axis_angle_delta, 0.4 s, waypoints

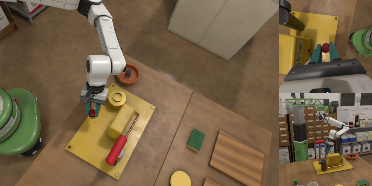R 610 -406 125, -19 -38 -91, -90 45 0, 26. Camera 571 -714 897, 30 40 -87, 94 -30 18

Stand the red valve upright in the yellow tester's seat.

position: 10.3 5.7 1.7; rotation: 0.00 0.00 1.00 12.5; gripper: 0.0
